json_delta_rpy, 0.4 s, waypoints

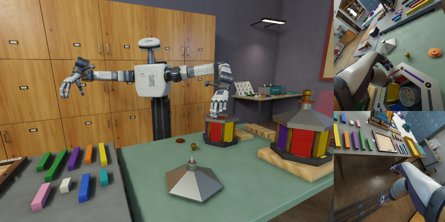R 601 -270 283, 0 0 -100, 100 0 0, 96, tips 15 -12 123, 21 106 124, 4 106 125, -13 107 122, -28 104 102. L 470 561 163, 7 -1 -100, -97 23 -7, 23, tips 15 -28 124, 24 -66 126, 6 -65 126, -10 -41 66, -22 -39 59. Base. Camera 1306 611 368, -91 -35 -21, -35 93 -4

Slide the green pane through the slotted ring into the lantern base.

{"right": {"position": {"x": 0.1, "y": 0.0, "z": 0.3}}, "left": {"position": {"x": -21.3, "y": 48.7, "z": 34.1}, "rotation": {"roll": -0.2, "pitch": 0.6, "yaw": 7.1}, "thumb": {"thumb_x": -0.1, "thumb_y": 0.6, "thumb_z": 0.0}, "index": {"index_x": -0.2, "index_y": -0.5, "index_z": 0.2}, "middle": {"middle_x": 0.0, "middle_y": 0.0, "middle_z": 0.1}, "ring": {"ring_x": 0.0, "ring_y": 0.0, "ring_z": -0.6}, "little": {"little_x": 0.3, "little_y": -0.2, "little_z": -0.9}}, "base": {"forward": 0.0, "left": 0.1, "turn_left": 0.0}}
